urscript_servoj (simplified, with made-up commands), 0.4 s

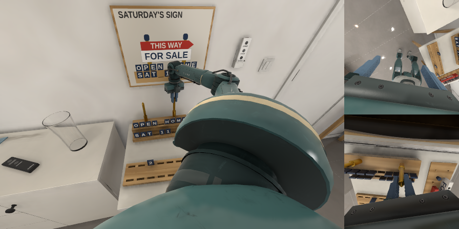R joints 51 77 -49 63 -99 89 -166, 408 -630 224, 0 0 -100, -50 -86 0, 14. L joints 145 37 -113 98 -46 98 -124, 383 163 541, 0 0 -100, 0 -100 0, 110. Torso joints 471. Base. Head -58 40. Camera 74 -72 649, 41 -65 -64, -85 -53 0
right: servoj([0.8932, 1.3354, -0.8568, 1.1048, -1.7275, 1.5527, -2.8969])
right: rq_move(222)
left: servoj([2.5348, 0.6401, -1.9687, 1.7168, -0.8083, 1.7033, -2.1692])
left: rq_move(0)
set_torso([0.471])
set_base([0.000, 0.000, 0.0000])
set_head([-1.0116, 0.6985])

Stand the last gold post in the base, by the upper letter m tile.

right: servoj([0.8782, 1.3281, -0.8528, 1.1038, -1.7378, 1.5415, -2.5500])
right: rq_move(255)
set_base([0.000, 0.000, -0.0003])
set_head([-1.0094, 0.6979])
